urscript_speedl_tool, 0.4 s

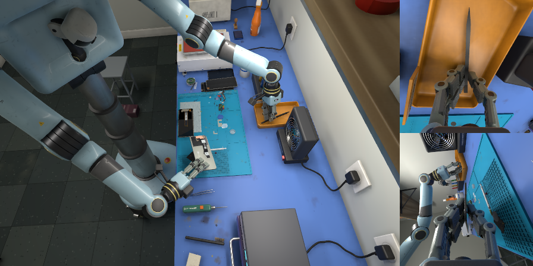R -37 755 340, 64 26 72, -22 96 -15, 3. L 260 838 589, 10 96 -26, 37 -28 -89, 6. Camera 853, -5 85 53, 100 6 0

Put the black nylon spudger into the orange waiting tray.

speedl(in_tool([0.000, 0.000, 0.000, 0.00, 0.00, 0.00]), a=5) # right
rq_move(255) # right
speedl(in_tool([-0.001, 0.000, 0.001, 0.00, 0.00, 0.00]), a=5) # left
rq_move(213) # left
